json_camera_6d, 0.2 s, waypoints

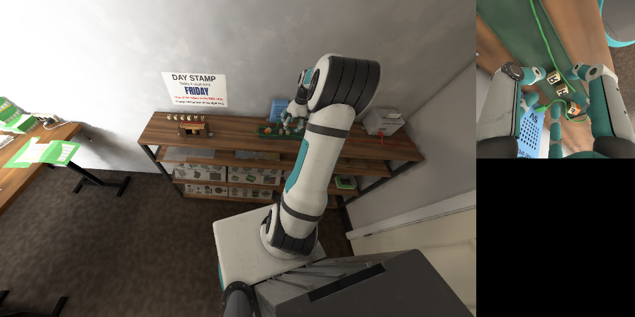R 291 -184 863, -1 56 83, -100 2 -3, 60, tips 0 -38 147, 36 -12 147, 23 31 147, -22 30 147, -36 -12 147. Base. Camera 683, 0 -57 -82
{"arm": {"position": [0.291, -0.184, 0.863], "rotation": [0.034, 0.829, -0.558, -0.999, 0.024, -0.025], "gripper": 0.060, "thumb": [0.000, -0.038, 0.147], "index": [0.036, -0.012, 0.147], "middle": [0.023, 0.031, 0.147], "ring": [-0.022, 0.030, 0.147], "little": [-0.036, -0.012, 0.147]}, "base": [0.000, 0.000, 0.000]}

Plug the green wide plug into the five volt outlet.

{"arm": {"position": [0.212, -0.184, 0.880], "rotation": [0.227, 0.799, -0.557, -0.974, 0.184, -0.133], "gripper": 0.060, "thumb": [0.000, -0.038, 0.147], "index": [0.036, -0.012, 0.147], "middle": [0.023, 0.030, 0.147], "ring": [-0.023, 0.030, 0.147], "little": [-0.036, -0.012, 0.147]}, "base": [0.000, 0.000, 0.000]}
